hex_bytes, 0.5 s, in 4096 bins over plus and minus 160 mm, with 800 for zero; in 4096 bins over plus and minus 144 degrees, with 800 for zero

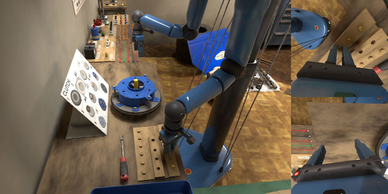R -39 576 1200, 0 100 0, 30 0 -96, 94. L 115 706 523, 0 100 0, -80 0 -60, 21. Base. Camera 742, 1 63 78, 100 -1 0

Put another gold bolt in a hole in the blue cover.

8008008008008008000008037FE813800800800FFF800800800
